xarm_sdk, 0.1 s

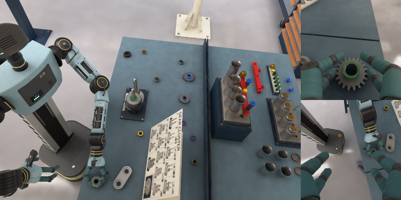R 421 -290 1164, -10 50 -86, 98 19 0, 79, tips 19 -48 131, 19 48 131, -19 48 131, -19 -48 131. L 556 -202 888, 44 -75 -50, -86 -50 0, 27, tips 18 24 129, 19 -19 129, -19 -36 131, -19 38 131. Base. Camera 911 -341 2113, -25 49 -83, 87 49 3
right.set_servo_cartesian([420.7, -290.1, 1164.4, -179.7, -30.6, 100.7])
right.set_gripper_position(604)
right.move_thumb(18.6, -48.0, 131.1)
right.move_index(18.6, 47.6, 131.1)
right.move_middle(-18.6, 47.8, 131.2)
right.move_ring(-18.6, -47.7, 131.3)
left.set_servo_cartesian([555.6, -202.4, 887.8, -179.6, -59.8, -60.1])
left.set_gripper_position(208)
left.move_thumb(18.4, 24.2, 129.1)
left.move_index(18.6, -19.3, 128.7)
left.move_middle(-18.6, -35.7, 131.1)
left.move_ring(-18.6, 37.9, 130.9)
base.move(0.0, 0.0, 0.0)

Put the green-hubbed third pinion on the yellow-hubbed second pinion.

right.set_servo_cartesian([421.0, -290.3, 1164.2, -179.7, -30.6, 100.7])
right.set_gripper_position(606)
right.move_thumb(18.6, -48.1, 131.0)
right.move_index(18.6, 47.9, 131.0)
right.move_middle(-18.6, 48.2, 131.2)
right.move_ring(-18.6, -47.9, 131.3)
left.set_servo_cartesian([554.3, -195.1, 908.5, -180.6, -59.9, -60.3])
left.set_gripper_position(206)
left.move_thumb(18.4, 24.2, 128.8)
left.move_index(18.6, -19.2, 128.8)
left.move_middle(-18.6, -19.5, 128.3)
left.move_ring(-18.6, 20.5, 128.2)
